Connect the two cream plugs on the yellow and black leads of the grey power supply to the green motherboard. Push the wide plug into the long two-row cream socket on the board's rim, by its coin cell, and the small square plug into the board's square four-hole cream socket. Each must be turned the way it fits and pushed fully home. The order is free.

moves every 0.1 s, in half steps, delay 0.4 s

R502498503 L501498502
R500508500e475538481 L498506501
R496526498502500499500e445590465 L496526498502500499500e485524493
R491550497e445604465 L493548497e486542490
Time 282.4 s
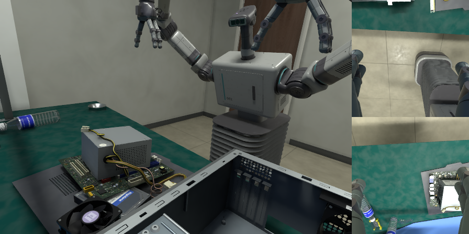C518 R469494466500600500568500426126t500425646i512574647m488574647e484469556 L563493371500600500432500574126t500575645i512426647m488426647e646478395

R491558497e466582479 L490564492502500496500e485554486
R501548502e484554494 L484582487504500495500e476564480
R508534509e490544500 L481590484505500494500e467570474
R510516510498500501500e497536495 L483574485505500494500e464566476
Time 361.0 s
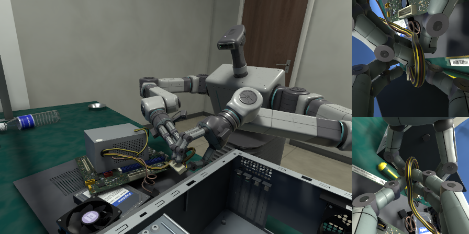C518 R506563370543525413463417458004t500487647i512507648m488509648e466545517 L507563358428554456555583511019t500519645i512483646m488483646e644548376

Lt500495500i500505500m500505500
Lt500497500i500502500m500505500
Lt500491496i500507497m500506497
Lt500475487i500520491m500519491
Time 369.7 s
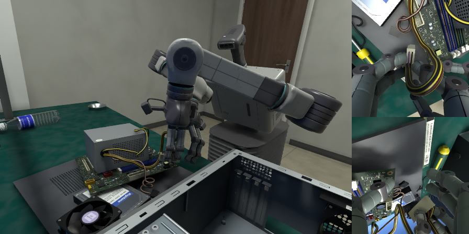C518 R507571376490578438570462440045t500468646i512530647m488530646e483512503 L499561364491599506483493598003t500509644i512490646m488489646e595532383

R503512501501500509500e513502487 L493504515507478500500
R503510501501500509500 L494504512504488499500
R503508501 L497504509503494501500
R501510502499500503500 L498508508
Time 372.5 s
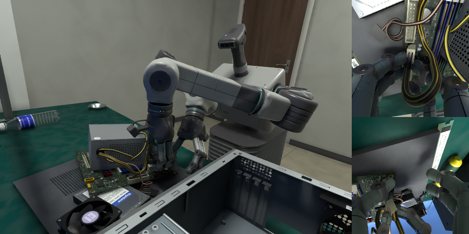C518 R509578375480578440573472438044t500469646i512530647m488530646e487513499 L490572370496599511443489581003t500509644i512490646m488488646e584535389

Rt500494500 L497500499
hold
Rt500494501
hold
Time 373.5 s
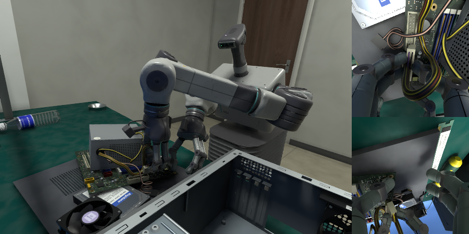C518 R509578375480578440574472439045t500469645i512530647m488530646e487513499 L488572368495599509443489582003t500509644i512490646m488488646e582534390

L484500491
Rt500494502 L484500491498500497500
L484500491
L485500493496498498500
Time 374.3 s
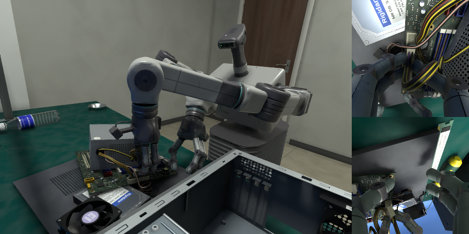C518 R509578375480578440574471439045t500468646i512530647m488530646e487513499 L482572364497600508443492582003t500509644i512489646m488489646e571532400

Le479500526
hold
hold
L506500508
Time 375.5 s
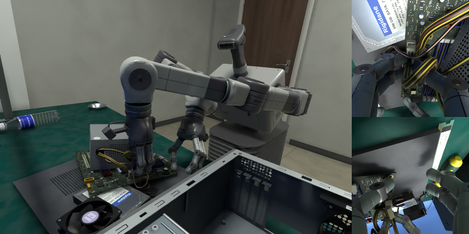C518 R508578375480578440574471439045t500469645i512530647m488530646e487513499 L479572363498600506442494581003t500509644i512489646m488489646e561529412

L503506508491500497500
L503506505491498497500
Rt500495501 L503506505493498497500
Rt500495502 L505506504493498497500
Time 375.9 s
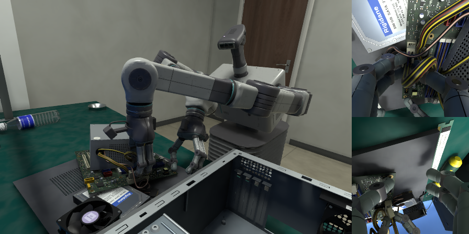C518 R509578375480578440574471439045t500468645i512530647m488530646e487513499 L479572363498600503443497582003t500509644i512489646m488489646e566530405

hold
hold
Rt500495501
hold
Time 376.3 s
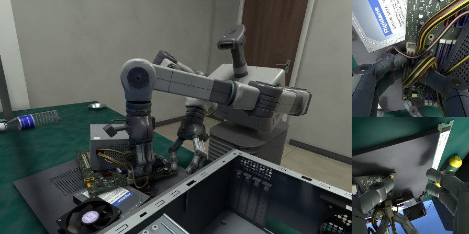C518 R509578375480578440574471439045t500468645i512530647m488530646e487513499 L479573363500600497443502582003t500509644i512489646m488489646e568531403

Rt500495501
hold
Rt500496501
hold
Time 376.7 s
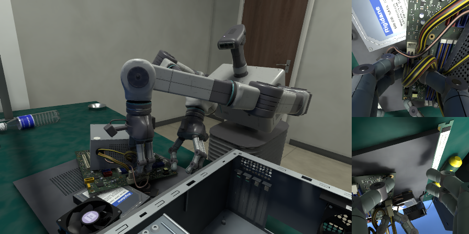C518 R509578375480578440574471438045t500468646i512530647m488530646e487513499 L479573363500600496442503582003t500509644i512489646m488489646e568531403

L503504501
hold
Rt500496500 L503506501498500501500
L503508501
L503510501496500501500
L504510502494500502500
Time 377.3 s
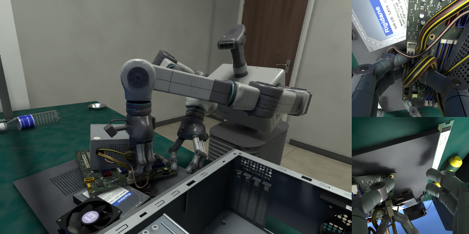C518 R509578375480578440573472438045t500469646i512530647m488530646e487513499 L479573363500600496442503582003t500509644i512489646m488489646e568531403

L504510502494498502500
L504512502494498502500
Rt500496501 L504512502493498500500
L503512501
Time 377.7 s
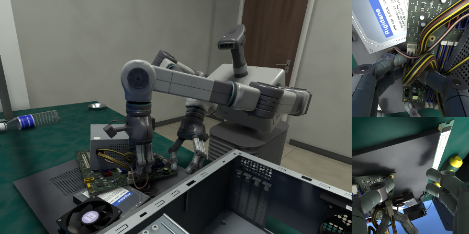C518 R508578375480578440573472438045t500469645i512530647m488530646e487513499 L479573363499600495443504582003t500509644i512489646m488489646e569531402

L503512501496500498500
L503510501497500499500
hold
hold
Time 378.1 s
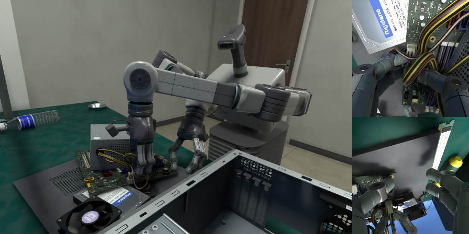C518 R508578375480578440574471439045t500469645i512530647m488530646e487513499 L479574363498599490442507581003t500509644i512489646m488489646e572532399

hold
Le490498510
Le490490510
Rt500496502 Le491486511
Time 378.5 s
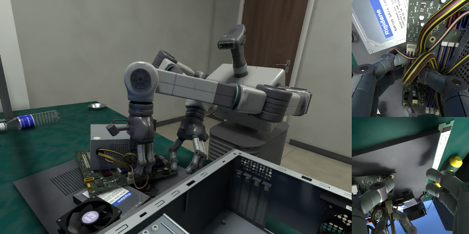C518 R509578375480578440574471439045t500469645i512530647m488530646e487513499 L479574363497599488442508581003t500509644i512489646m488488646e572532398

L503512498
hold
Rt500496501 L504514499496498498500
L503518501
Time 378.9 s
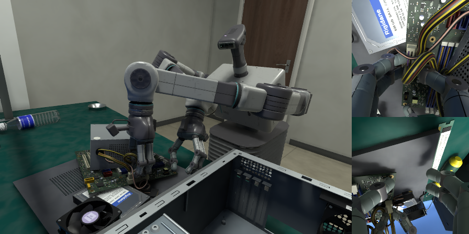C518 R509578375480578440574471439045t500469645i512530647m488530646e487513499 L479574363497599489442508581003t500509644i512489646m488488646e573530398

L502520499496500498500
L503524498496500498500
Rt500496500 L503526498496500498500
L503530498
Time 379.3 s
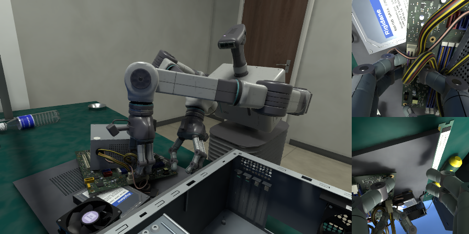C518 R509578375480578440573471438044t500469646i512530647m488530646e487513499 L479574363497599488442508581003t500509644i512489646m488488646e573529398

L503532498498500497500
L503534498
L502538496
L502540496
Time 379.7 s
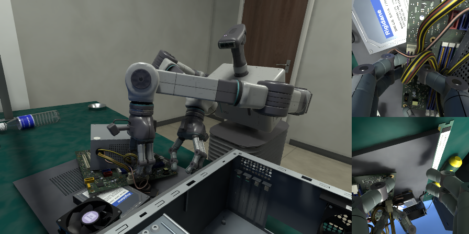C518 R509578375480578440574471439044t500469646i512530647m488530646e487513499 L479575363497599485442510581003t500509643i512489646m488488646e574529398

L502544496e493514505
L504546495499498496500e497512502
L504546495t500466476e495510503
L504548495499500496500e494510502
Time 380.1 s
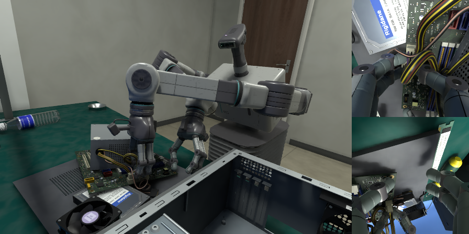C518 R509578375480578440574471439045t500469645i512530647m488530646e487513499 L479575364497599484442511581003t500508643i512489646m488488646e574529398

hold
hold
hold
hold
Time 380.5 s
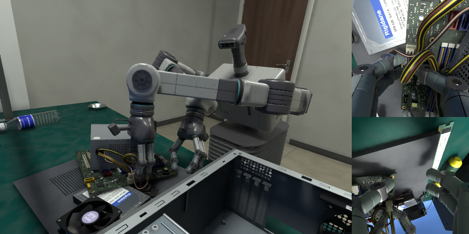C518 R509578375480578440574471439045t500469645i512530647m488530646e487514498 L479575364496599484442511580003t500508643i512489646m488488646e574528398

hold
L504548495
L504550495
hold
L504552495502498492500e485516510
Le485516510
hold
L504552495501500494500e490510507
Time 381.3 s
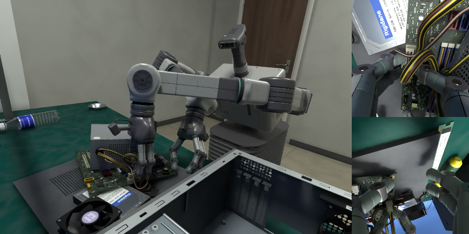C518 R509578375480578440574471439045t500469645i512530647m488530646e487514498 L479575364495598483442511581003t500508643i512488646m488488646e574527397

Le488500511
Le487494513
Le486496515
Rt500497501 L505554494e483498514
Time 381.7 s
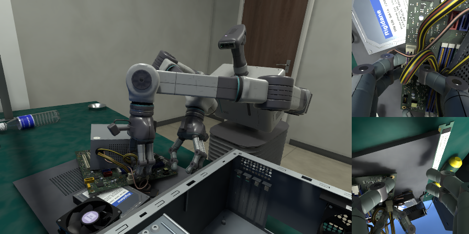C518 R509578375480578440574471439045t500469645i512530647m488530646e486514498 L479575364496599483442511580003t500508643i512488646m488488646e574526398

hold
L503556493503500493500
hold
Le483522507
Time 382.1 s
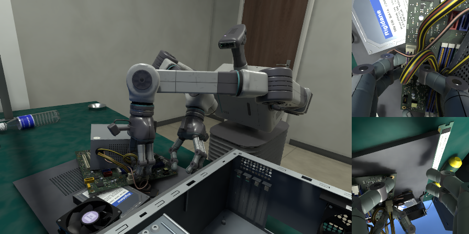C518 R509578375480578440574471439045t500468645i512530647m488530646e487514498 L479575364496599483442511580003t500508643i512488646m488488646e573521400

L504558495
hold
hold
Rt500498500
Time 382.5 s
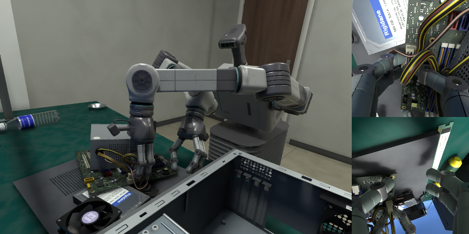C518 R509578375480578440573471439045t500468646i512530647m488530646e487514498 L479575364496599484442511581003t500508643i512488646m488488646e573519402

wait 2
L504554495
L504550495
L504544495501500494500
L505536497499500496500t500467477m500531483
L503528498501500497500t500475485i500524488m500524488
L504520499499500498500t500493497i500509496m500509496
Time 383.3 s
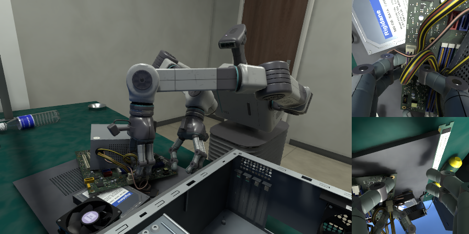C518 R509578375480578440573471439045t500468645i512530647m488530646e487514498 L479575364496599484442511581003t500508643i512488646m488488646e573518402

L504514499500500500500t500507502i500497500m500498500
L503510501t500509503i500496501m500497501
L502508503t500509503i500496500m500497501
Rt500498501 L502508503t500510504i500496501
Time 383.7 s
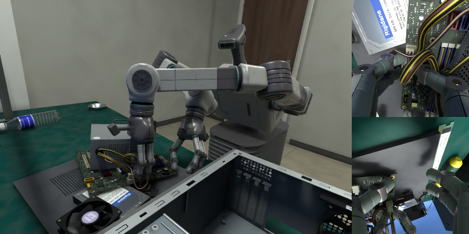C518 R509578375480578440573471438045t500468645i512530647m488530646e487514499 L479575364496599484442511581003t500508643i512489646m488488646e573517402

L502504503502500499500t500511504i500498500
L502502503505500497500t500511504i500499500
L502500503508500497500t500510503i500501500
L501500504t500503501i500503500m500503500
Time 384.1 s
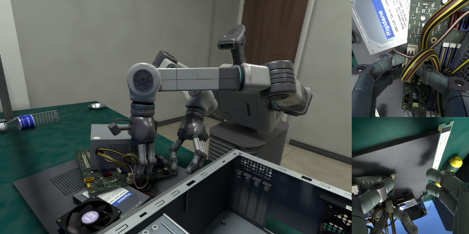C518 R509578375480578441573472438045t500468645i512530647m488530646e487513499 L479575363496599484442511581008t500511643i512486647m488485646e575516401

L499500503504500499500t500498499i500505500m500505500
L501500504i500505500m500505500
Lt500498499i500505500m500505500
Li500505500m500506500
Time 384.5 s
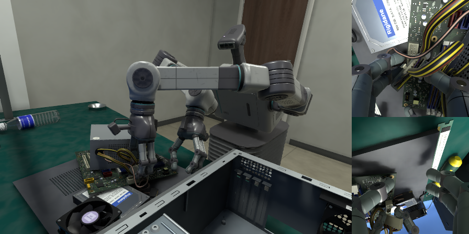C518 R509578375480578440573472438045t500468645i512530647m488530646e487513499 L480574363497599486442509581018t500519646i512484647m488484647e574517401

Li500506500m500506500
Li500506500m500506500
Li500506499m500500499
Li500506499
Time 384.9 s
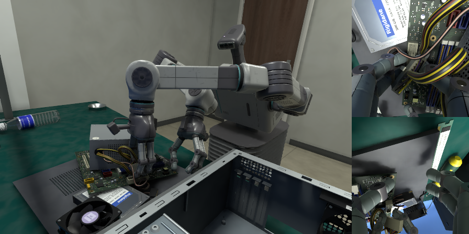C518 R509578375480578440573472438045t500469645i512530647m488530646e487513499 L479573363497599488442508581011t500517646i512489647m488489647e574517402

Lt500493497i500506497m500507497
Rt500498501 Lt500478489i500517490m500520491
Lt500465478i500527482m500530483
L501502502t500464476i500530480m500528482
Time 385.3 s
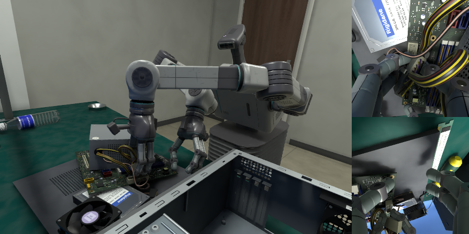C518 R509578375480578440573472438045t500469645i512530647m488530646e487513499 L479573363497599488442507581006t500517645i512495647m488493647e574517402

Lt500472480i500523484m500523485
Lt500479486i500519488m500518489
Lt500480487i500518489m500517490
L504500502500502500500t500477484i500521486m500519487
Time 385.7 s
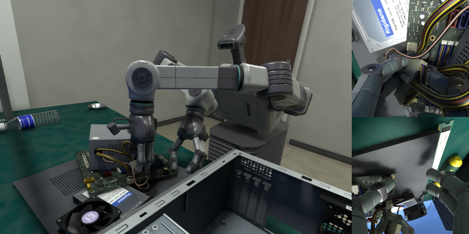C518 R509578375480578440573472438044t500469646i512530647m488530646e487513499 L479573364497599489442507581000t500507641i512502643m488503643e574517402

L507498503503506501500t500475483i500522485m500521486
L511498502506510501500t500475482i500522485
L514496503507514503500t500476483i500521486
L517496503507520503500t500486491i500510493m500509494
